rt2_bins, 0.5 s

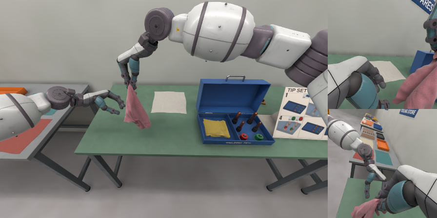R 656 139 354, -16 7 -99, 43 90 0, 0, tips 22 52 154, 33 66 156, 6 62 154. L 677 241 187, -18 -74 -64, -97 25 -1, 30, tips 21 -34 153, 30 -85 155, 6 -83 154. Base. Head 0 44. Camera 198 0 645, 72 0 -69, 0 -100 0

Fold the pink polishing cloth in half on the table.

0 128 128 128 128 128 128 255 128 128 128 128 128 128 128 128 128 129 105 123 130 128 86 195 128 127 128 128 131 129 127 129 128 128 128 128 128 128
